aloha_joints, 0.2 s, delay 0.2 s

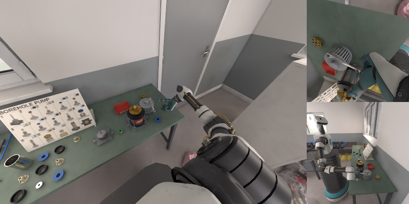R joints 12 49 77 90 -76 106, 485 -411 117, 52 84 -13, -4 -13 -99, 71, tips 15 -12 123, 15 105 124, 6 44 74, -10 40 66, -21 39 59. Torso joints 412. Base. Head -35 45. Camera 61 -53 716, 57 -40 -71, -57 -82 0
[0.212, 0.851, 1.337, 1.565, -1.321, 1.847, 0.74, 0.015, -0.012, 0.123, 0.015, 0.105, 0.124, 0.006, 0.044, 0.074, -0.010, 0.040, 0.066, -0.021, 0.039, 0.059, 0.412, 0.000, 0.000, 0.000, -0.611, 0.786]

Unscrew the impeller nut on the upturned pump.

[0.285, 0.803, 1.387, 1.352, -1.432, 1.844, 0.42, 0.015, 0.008, 0.117, 0.016, 0.079, 0.109, 0.006, 0.043, 0.074, -0.010, 0.040, 0.066, -0.021, 0.039, 0.058, 0.412, 0.000, 0.000, 0.000, -0.611, 0.785]
